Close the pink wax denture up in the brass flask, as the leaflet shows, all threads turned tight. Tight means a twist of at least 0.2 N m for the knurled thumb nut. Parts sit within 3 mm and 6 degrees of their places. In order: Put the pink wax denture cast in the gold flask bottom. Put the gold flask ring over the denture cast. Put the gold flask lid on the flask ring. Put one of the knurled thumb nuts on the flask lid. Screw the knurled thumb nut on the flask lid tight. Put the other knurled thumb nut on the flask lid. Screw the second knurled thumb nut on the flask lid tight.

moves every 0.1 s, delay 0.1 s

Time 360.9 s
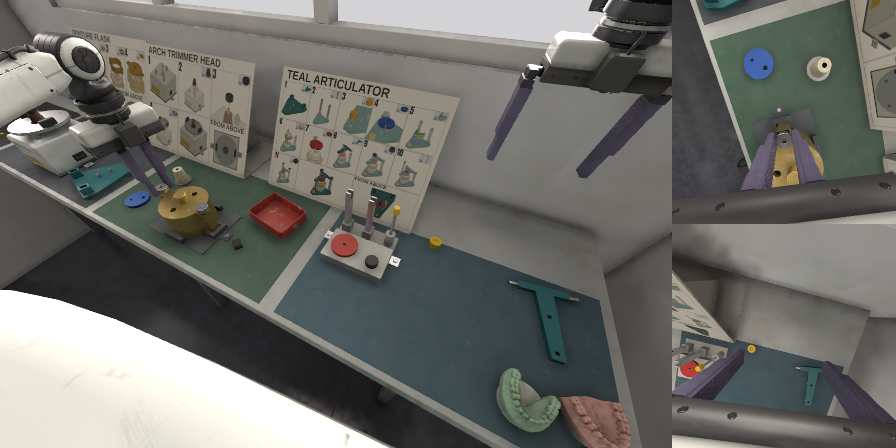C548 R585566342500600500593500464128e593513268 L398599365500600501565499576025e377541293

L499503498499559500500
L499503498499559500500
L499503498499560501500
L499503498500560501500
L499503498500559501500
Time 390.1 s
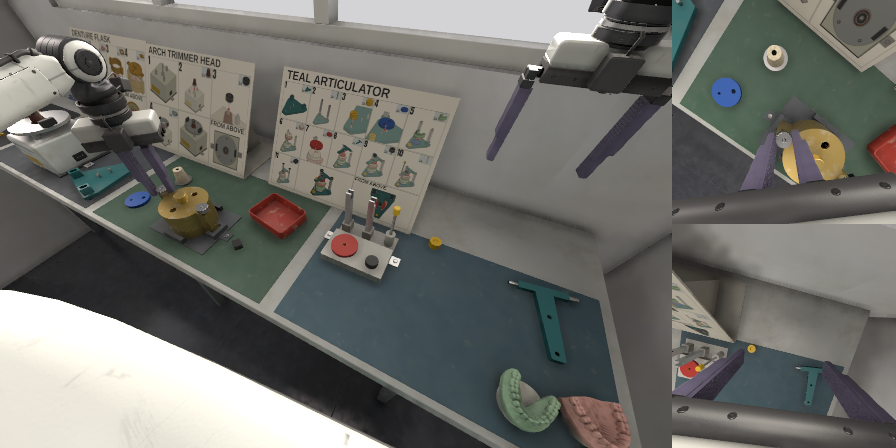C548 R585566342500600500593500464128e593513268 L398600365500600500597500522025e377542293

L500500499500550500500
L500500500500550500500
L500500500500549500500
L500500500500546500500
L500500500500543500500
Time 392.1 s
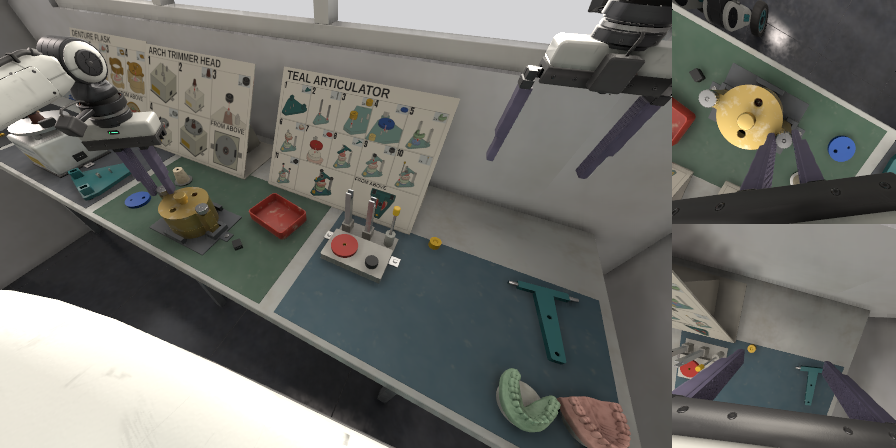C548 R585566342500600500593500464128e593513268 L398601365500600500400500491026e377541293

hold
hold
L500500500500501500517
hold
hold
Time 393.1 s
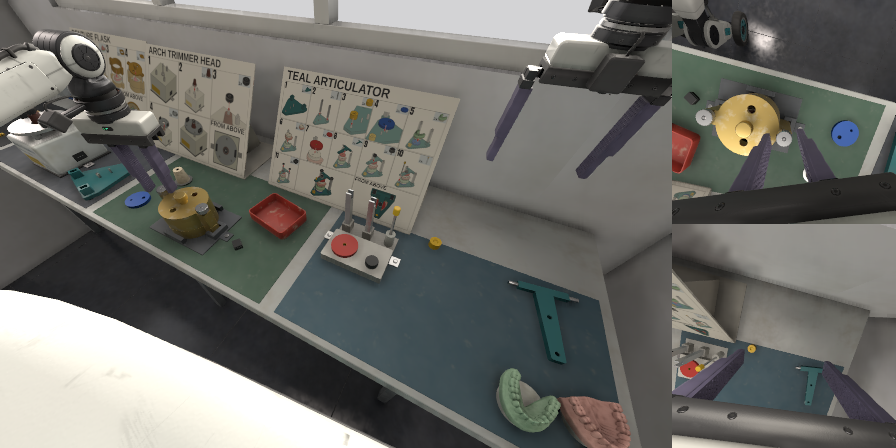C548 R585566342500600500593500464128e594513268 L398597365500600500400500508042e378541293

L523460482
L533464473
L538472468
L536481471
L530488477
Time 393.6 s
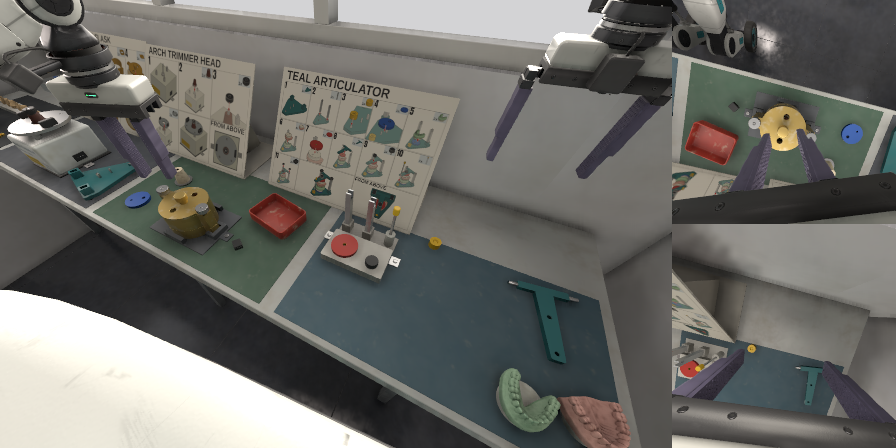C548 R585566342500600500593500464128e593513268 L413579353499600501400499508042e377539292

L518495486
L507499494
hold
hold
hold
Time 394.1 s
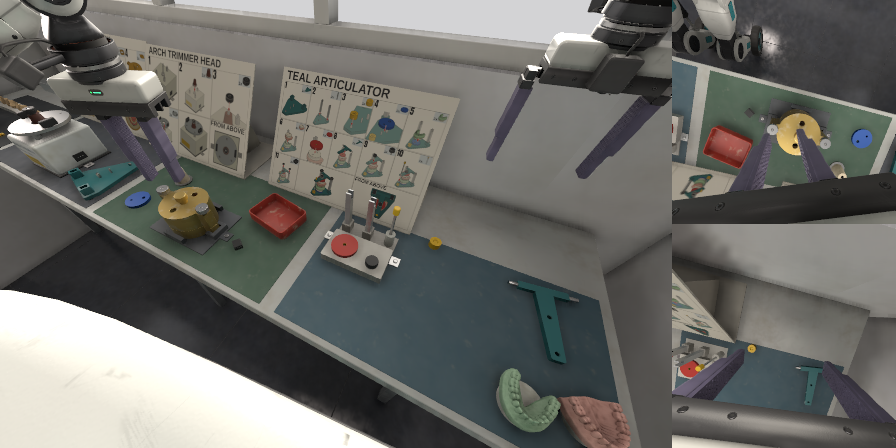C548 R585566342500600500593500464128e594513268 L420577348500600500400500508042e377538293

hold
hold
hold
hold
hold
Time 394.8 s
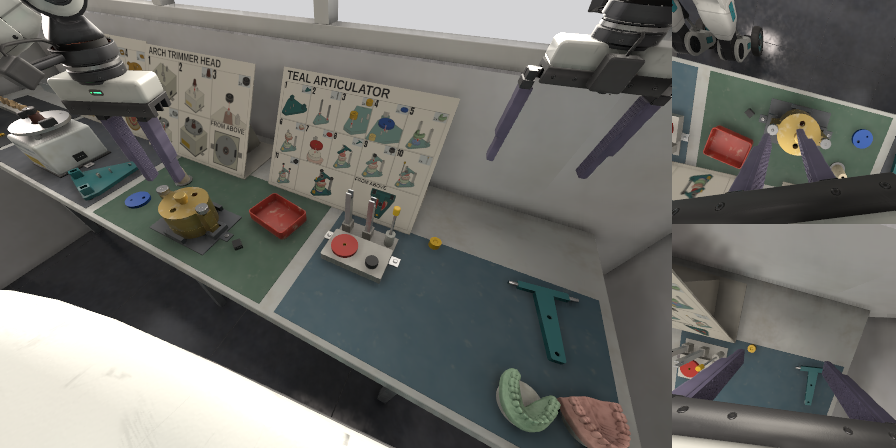C548 R585566342500600500593500464128e594513268 L420577348500600500400500508042e377538293

done
